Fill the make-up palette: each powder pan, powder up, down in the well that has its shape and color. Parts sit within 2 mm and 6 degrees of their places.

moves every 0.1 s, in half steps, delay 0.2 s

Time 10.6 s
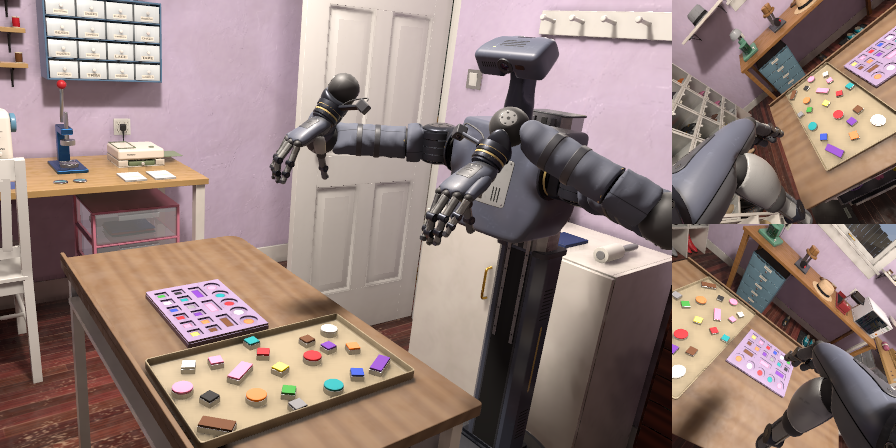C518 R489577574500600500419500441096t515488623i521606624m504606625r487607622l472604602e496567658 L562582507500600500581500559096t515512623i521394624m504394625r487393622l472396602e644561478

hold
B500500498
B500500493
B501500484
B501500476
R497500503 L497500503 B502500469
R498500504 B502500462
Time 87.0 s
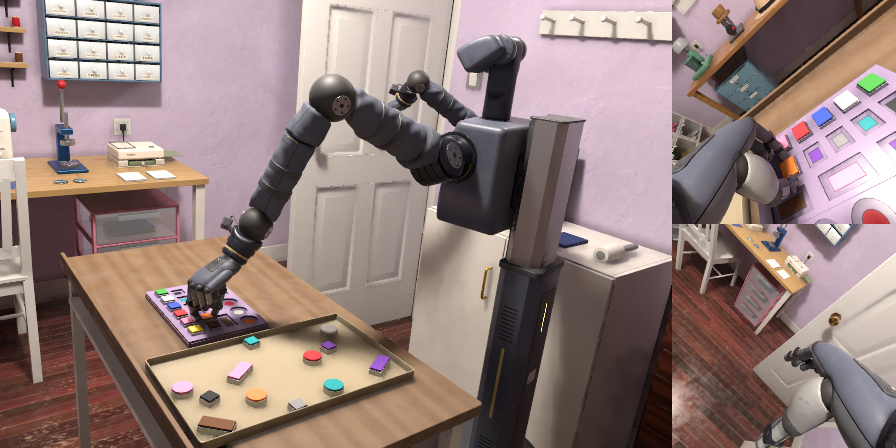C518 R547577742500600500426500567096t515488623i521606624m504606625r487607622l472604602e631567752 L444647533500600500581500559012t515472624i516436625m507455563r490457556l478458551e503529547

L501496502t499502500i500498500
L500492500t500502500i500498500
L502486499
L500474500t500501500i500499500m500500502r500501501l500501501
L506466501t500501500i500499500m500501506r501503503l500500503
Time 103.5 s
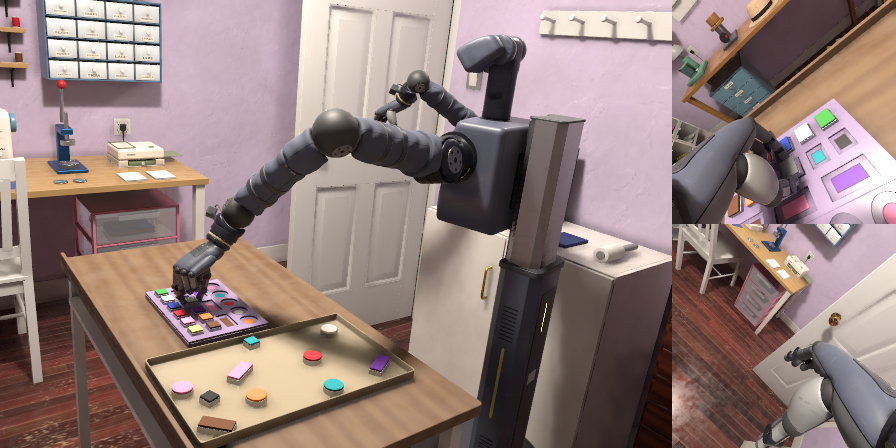C518 R547577741500600500426500567096t515488623i521606624m504606625r487607622l472604602e631567752 L432646548500600500581500559012t515472624i516436625m507455562r490457555l478459551e506545533

hold
hold
hold
L500500500t502492498i501507498
L500498500t500497500i500502500
Lt500501500i500499500
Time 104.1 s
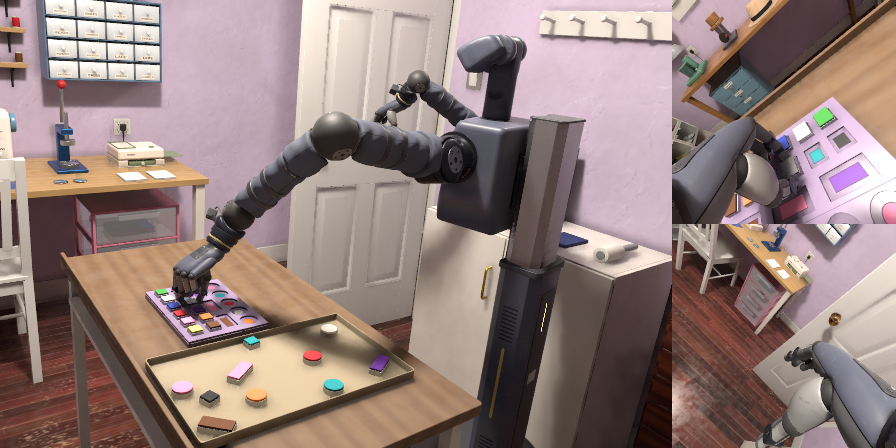C518 R548577742500600500426500567096t515488623i521606624m504606625r487607622l472604602e631567752 L432647549500600500581500559012t515472624i516436625m507455562r490457555l478459551e505546533

L501496502t499502500i500498500
L501492502t500502500
L500486500
L500474500i500498500m500500501r500501501l500500501
L503466497m500501505r500502504l500501503
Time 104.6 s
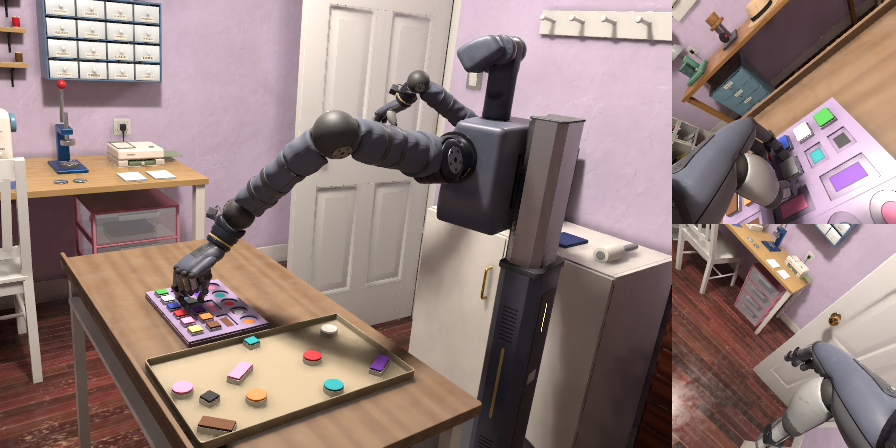C518 R547577742500600500426500567096t515488623i521606624m504606625r487607622l472604602e631567752 L432646549500600500581500559015t515475624i516434625m507455562r490457555l478459551e506545533

L518466485500498500500i500498500m500502507
L537474469500496500500m500502508r500502506l501502505
L555482454500496500500t499501500m499500506r500500504l500500503
L566488442499496498500i499499500m500500502r500500503l500500503e529444504
L571494438499494498500m500500502r500500502l500500502e530452501
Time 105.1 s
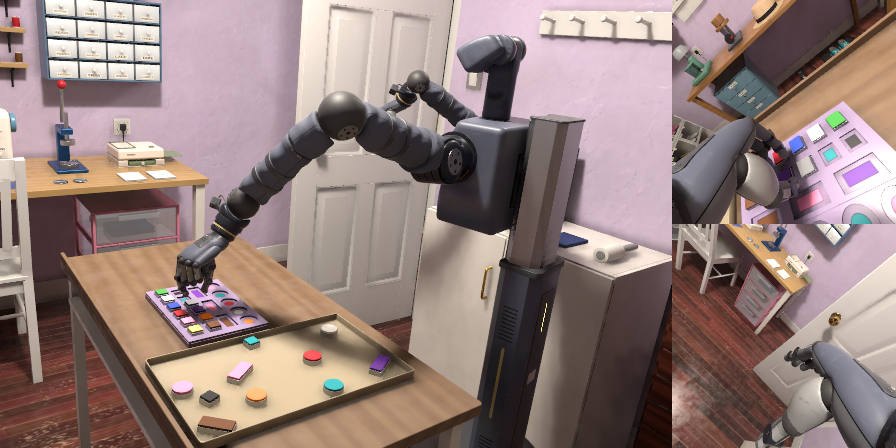C518 R547577742500600500426500567096t515488623i521606624m504606625r487607622l472604602e631567752 L436639545500600500580500560016t516475624i516432625m507457569r490459560l478460554e508535535

L572498437500494500500m500500502r500500502e533462493
L572502437500494500500l501500502
L571506438r500500502
L571510438499496498500
L568516441500494500500l500501501
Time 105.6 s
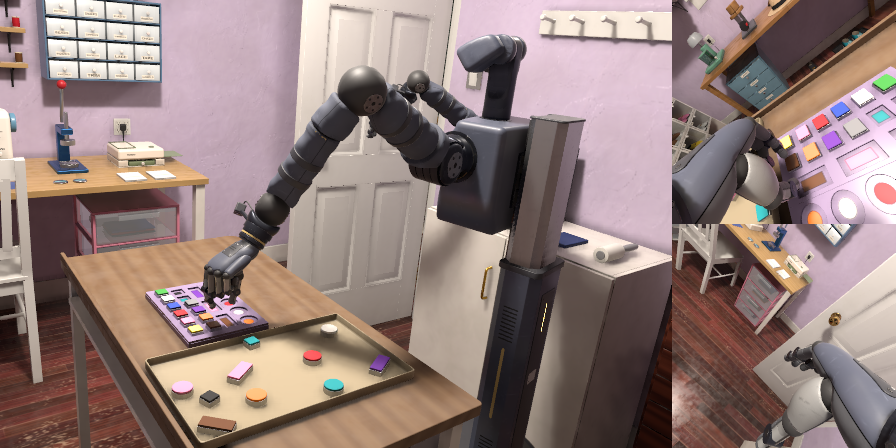C518 R547577742500600500426500567096t515488623i521606624m504606625r487607622l472604602e631567752 L455637529499600500577500564017t515476624i515430625m506457574r490459564l478460558e518523533

L557522453
L540526467499496498500
L521524482
L505518493
L500510500500500500500
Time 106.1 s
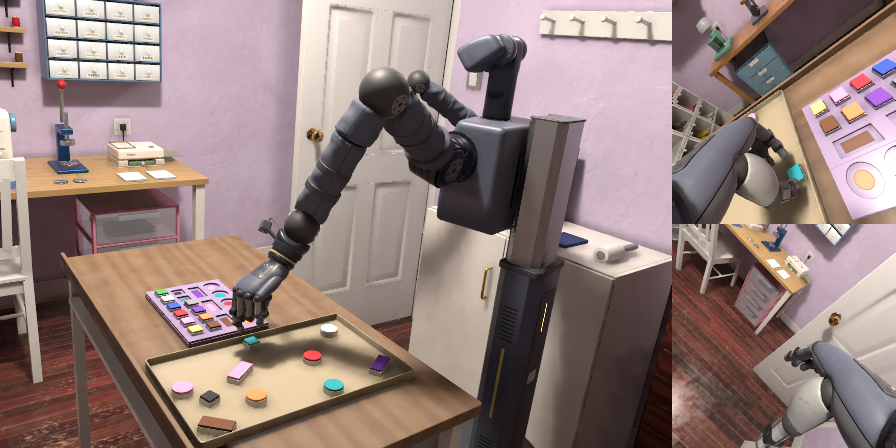C518 R548577741500600500426500567096t515488623i521606624m504606625r487607622l472604602e631567752 L471642515499600500574500567017t515476624i515430625m506457574r490459566l479461560e526524526

hold
hold
hold
L497512500t500502500i500498500
L499524498
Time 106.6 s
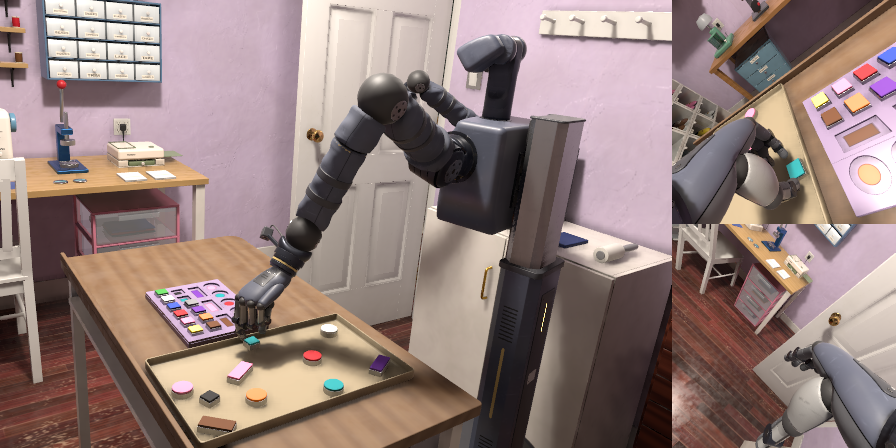C518 R548577742500600500426500567096t515488623i521606624m504606625r487607622l472604602e631567752 L471645514500600500574500567017t515476624i515430625m506457574r490459566l479461560e526526525

L499524498i500499500
L499514498
hold
hold
hold
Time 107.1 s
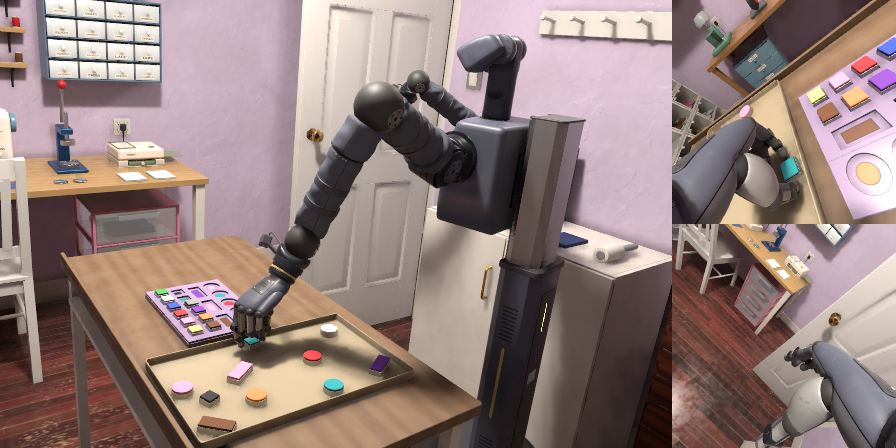C518 R547577741500600500426500567096t515488623i521606624m504606625r487607622l472604602e631567752 L471649514500600500574500567020t515478624i515429625m506457574r490459566l479461560e524530524

hold
Lt500496500i500504500
Lt500495500i500505500
Li500505500
Lt500496500i500505500
Lt500496500i500505500
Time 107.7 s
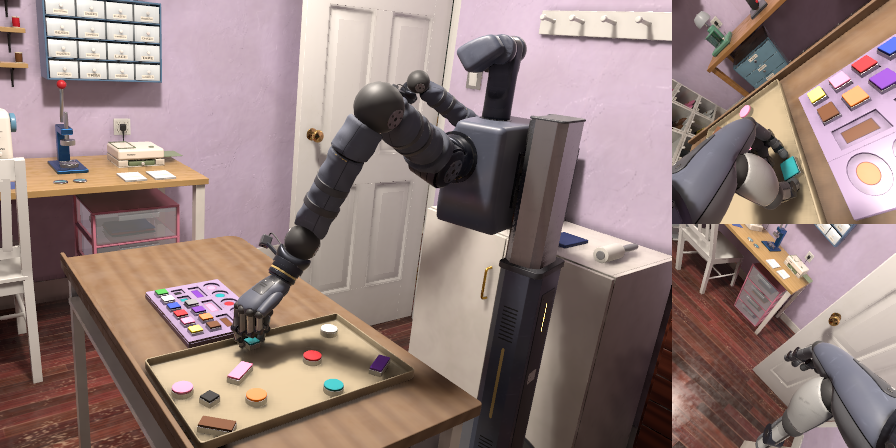C518 R547577742500600500426500567096t515488623i521606624m504606625r487607622l472604602e631567752 L471649514500600500574500567016t515475624i515431625m506457574r490459566l479461560e524530524

Lt501500500i500501500
Lt501496499i501505499m500500499l500500499
Lt501491497i502509497m500500497r500500497l501500497
L500498500t501489497i502511497
L500484500m500500497l501499497
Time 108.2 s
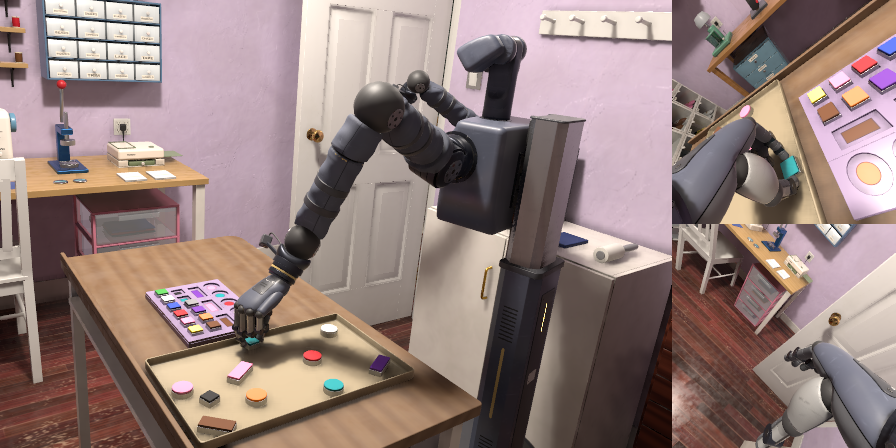C518 R547577742500600500426500567096t515488623i521606624m504606625r487607622l472604602e631567752 L471649514500600500574500567013t515473624i515434626m506457574r490459566l478461560e524530524

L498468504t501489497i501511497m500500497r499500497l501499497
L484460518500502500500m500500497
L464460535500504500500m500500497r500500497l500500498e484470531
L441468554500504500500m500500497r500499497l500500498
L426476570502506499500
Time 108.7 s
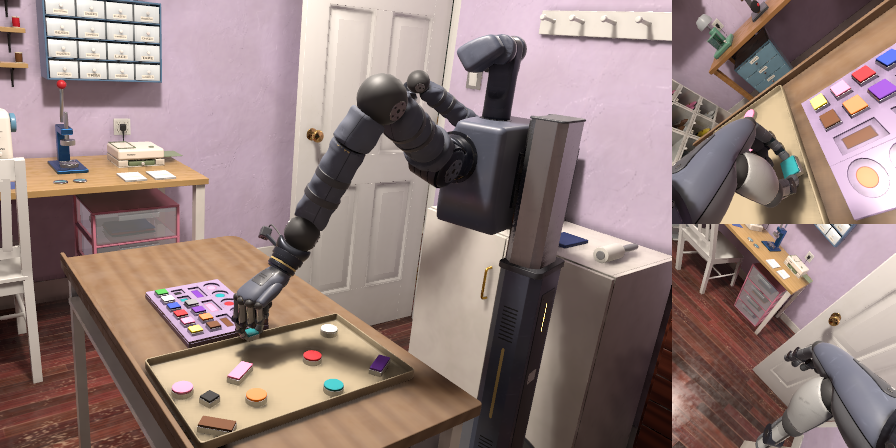C518 R548577741500600500426500567096t515488623i521606624m504606625r487607622l472604602e631567752 L470643516500600500574500567011t515472624i516436625m507457569r490459561l479460555e525525526

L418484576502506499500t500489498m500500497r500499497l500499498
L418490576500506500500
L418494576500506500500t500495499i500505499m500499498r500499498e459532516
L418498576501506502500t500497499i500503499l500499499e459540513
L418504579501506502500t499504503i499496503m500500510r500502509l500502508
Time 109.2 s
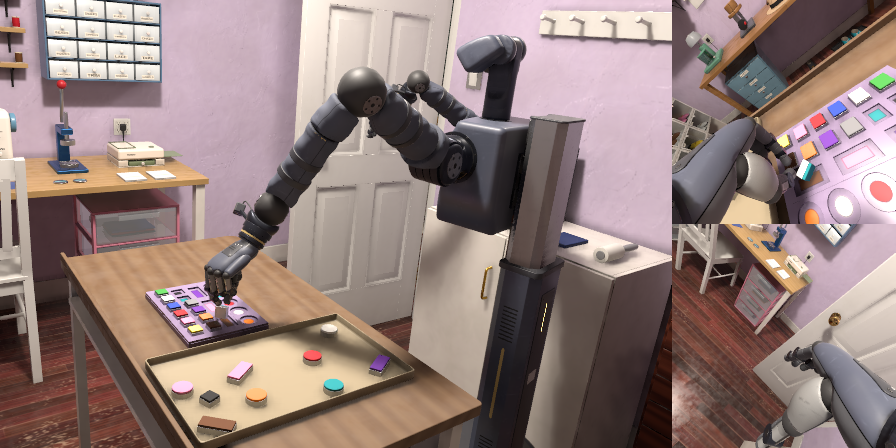C518 R547577742500600500426500567096t515488623i521606624m504606625r487607622l472604602e631567752 L451638534501600500578500563000t516462622i517445623m507457564r490458557l479459552e515525534

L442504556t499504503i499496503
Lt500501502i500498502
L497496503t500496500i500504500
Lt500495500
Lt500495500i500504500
